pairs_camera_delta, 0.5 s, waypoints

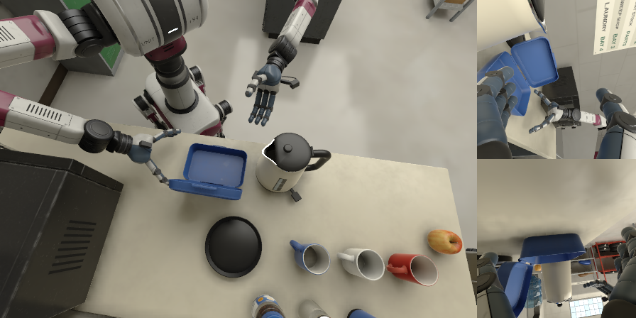R -229 -7 747, 70 23 68, 4 -96 29, 126, tips 0 -90 135, 23 89 137, 0 89 137, -23 89 137. L 47 -155 643, -42 86 -28, -25 -41 -88, 115, tips 0 67 145, 23 -66 146, 0 -65 146, -23 -65 146. Camera 1633, 3 -35 -94

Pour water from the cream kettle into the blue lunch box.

R: position x=+0 y=+0 z=+0 rotation rx=-0.4 ry=+0.6 rz=+0.2 thumb thumb_x=+0 thumb_y=-1 thumb_z=+0 index index_x=+0 index_y=+0 index_z=+0 middle middle_x=+0 middle_y=+0 middle_z=+0 ring ring_x=+0 ring_y=+0 ring_z=+0 | L: position x=+50 y=-1 z=+34 rotation rx=-11.7 ry=+26.0 rz=-10.8 grip=+1 thumb thumb_x=+0 thumb_y=+0 thumb_z=-1 index index_x=+0 index_y=+0 index_z=+0 middle middle_x=+0 middle_y=+0 middle_z=+0 ring ring_x=+0 ring_y=+0 ring_z=+0
